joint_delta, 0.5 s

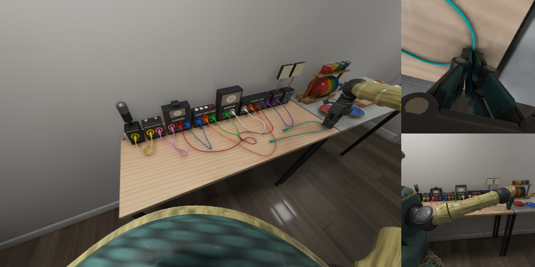R joints 112 56 45 59 -68 -80 -31, 806 -728 862, -10 -3 -99, 44 -90 -1, 4. Torso joints 564. Base. Head 5 46. Camera 131 5 1414, 70 6 -72, 8 -100 0

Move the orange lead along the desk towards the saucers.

R498499500498501501498509 B500500500
